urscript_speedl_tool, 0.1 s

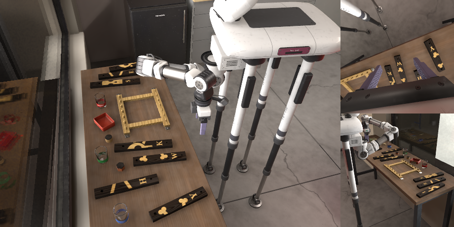R 124 837 825, 0 100 0, 10 0 -99, 86. Base. Camera 1073, 0 69 73, 100 0 0

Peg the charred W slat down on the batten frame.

speedl(in_tool([-0.182, -0.014, 0.132, 0.01, 0.01, -0.05]), a=5)
rq_move(121)
set_base([0.000, 0.000, 0.00])
